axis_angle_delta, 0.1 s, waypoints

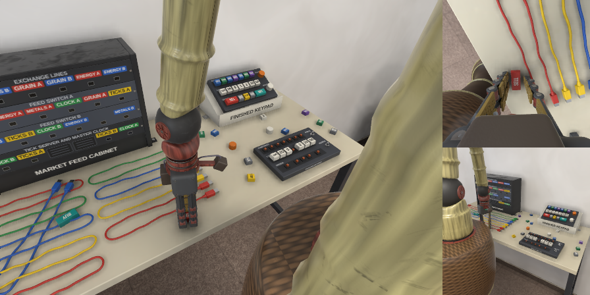R 331 227 23, 0 0 -100, 99 -12 0, 36. Base. Camera -57 274 570, 72 -24 -65, -29 -96 3

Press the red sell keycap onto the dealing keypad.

position: 0.0 0.0 0.0; rotation: 0.16 0.44 0.89 0.7; gripper: 1.5
base: 0.0 -0.1 0.0
